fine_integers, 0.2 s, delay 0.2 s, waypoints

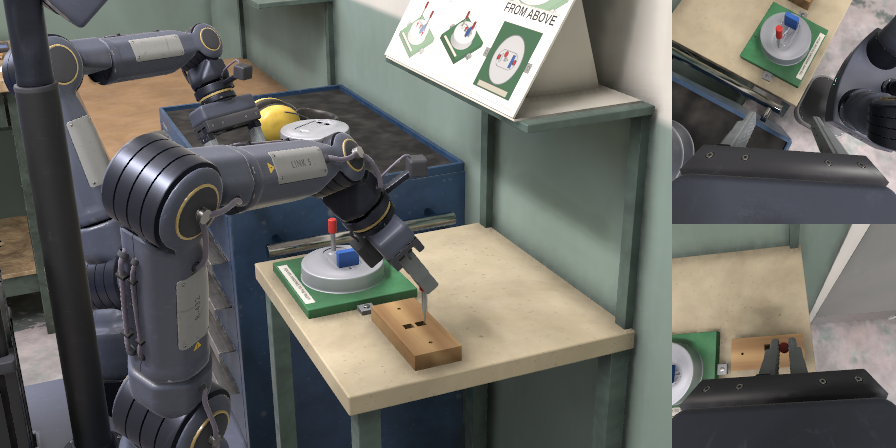R 426 -122 113, 57 0 -82, 0 -100 0, 13. L 300 335 150, 20 -46 -87, -91 -41 0, 80. Base. Camera -62 -1206 684, 30 88 -38, 94 -34 -4
42597,-12207,11339,29961,43,9445,1252,30019,33500,14961,23375,-15185,6262,7982,0,0,0

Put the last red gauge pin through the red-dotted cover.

41291,-3193,12959,29955,98,9356,0,30045,33599,14923,23254,-15355,6185,7982,-15,-15,-1
